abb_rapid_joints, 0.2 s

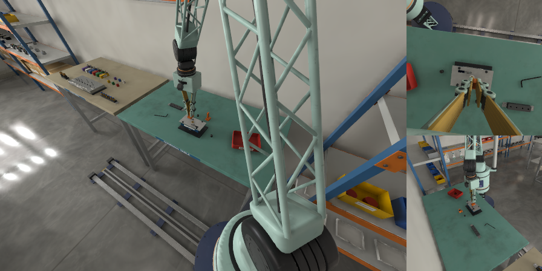R joints -1 31 111 -1 38 54, 728 12 133, 0 -1 -100, 79 61 -1, 10. Torso joints 77. Base. Head -21 48. Camera 55 182 686, 63 -24 -74, -35 -94 0
MoveAbsJ [-1.1,31.3,111.1,-0.6,37.7,53.8], vmax, fine, tool0;
g_MoveTo 9.9;
Set_torso [77.4];
Set_base [0.0,0.0,0.0];
Set_head [-20.6,47.8];

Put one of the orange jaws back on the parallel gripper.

MoveAbsJ [-0.9,32.2,111.7,0.1,36.2,53.1], vmax, fine, tool0;
g_MoveTo 7.4;
